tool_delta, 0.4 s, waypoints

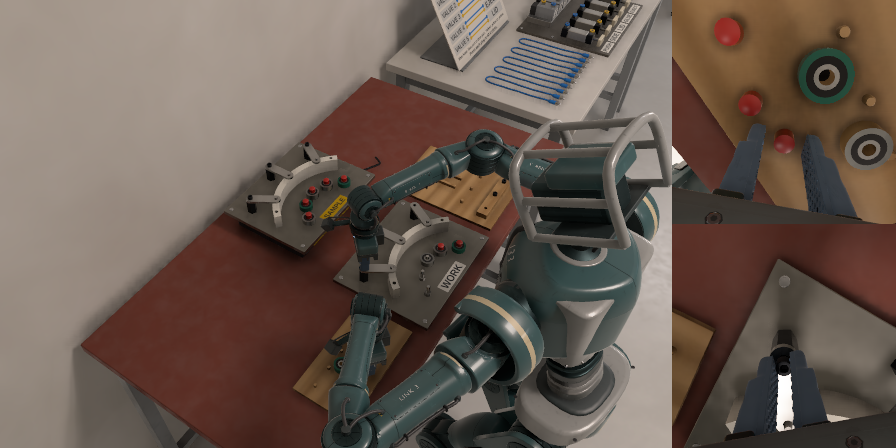R 31 1172 948, 0 100 0, -13 0 99, 12. L 31 1222 702, -1 100 0, -26 0 97, 31. Base. Camera 1239, -2 74 68, 100 3 0

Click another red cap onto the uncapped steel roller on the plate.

R500500502500500500488 L500500500501500500469 B500500500
